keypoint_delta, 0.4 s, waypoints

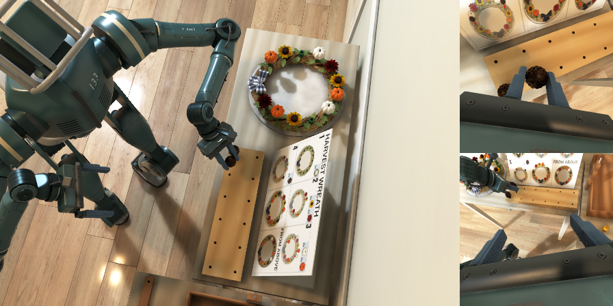R -341 1210 363, 76 65 12, 18 -3 -98, 110. L -26 1434 525, 40 82 -41, -72 0 -70, 34. Base. Camera 2336, -2 93 36, 100 2 0

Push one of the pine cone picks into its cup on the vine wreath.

R500500500 L558479630539500528508500536 B500500500
